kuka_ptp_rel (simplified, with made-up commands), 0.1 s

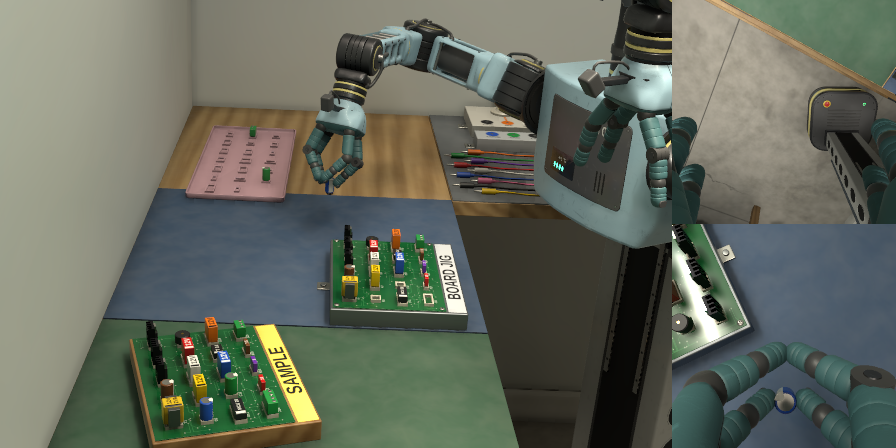R joints 114 82 -102 124 -83 69 -85, 460 -253 116, 39 30 -87, 62 -78 1, 0, tips 19 -5 131, 19 9 130, -19 15 131, -19 -13 131. L joints 169 46 -146 73 -51 115 -81, 403 402 355, 0 0 -100, 0 -100 0, 112, tips 19 66 131, 19 -66 131, -19 -66 131, -19 66 131. Torso joints 632. Base. Camera 1200 1217 755, -42 -81 -40, -90 44 5

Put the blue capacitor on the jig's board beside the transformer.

R: PTP_REL {A1 -0.66, A2 -3.60, A3 0.07, A4 -1.39, A5 1.53, A6 -1.63, A7 -2.33}
